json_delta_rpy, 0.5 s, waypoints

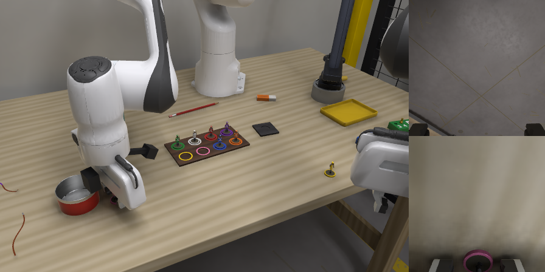R 651 -389 16, 0 0 -100, 47 88 0, 38. L 648 134 148, 0 0 -100, 0 100 0, 80. Camera 1080 -36 508, -79 -28 -55, -34 94 0

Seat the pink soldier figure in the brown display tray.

{"right": {"position": {"x": 0.1, "y": 1.0, "z": -1.9}, "rotation": {"roll": 0.1, "pitch": -0.1, "yaw": -0.2}, "grip": 0.28}, "left": {"position": {"x": 0.3, "y": -0.3, "z": 0.2}}}
